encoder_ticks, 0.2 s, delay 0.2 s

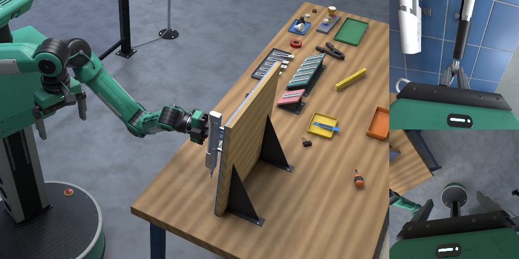R joints 144 15 -123 70 -38 98 -137, 589 -95 482, 0 0 -100, 0 -100 0, 110. L joints 29 24 -7 109 -20 -57 126, 731 411 244, 92 40 0, 0 0 100, 17. Torso joints 606. Base. Camera 1502 -551 1324, -52 55 -65, 69 72 5
3688,2215,649,2841,1621,3160,487,110,2379,2316,1972,3294,1825,1400,3478,17,606,0,0,2048

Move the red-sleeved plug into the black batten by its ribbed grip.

3688,2215,649,2841,1621,3160,487,110,2374,2328,1984,3296,1842,1406,3473,0,606,0,0,2048
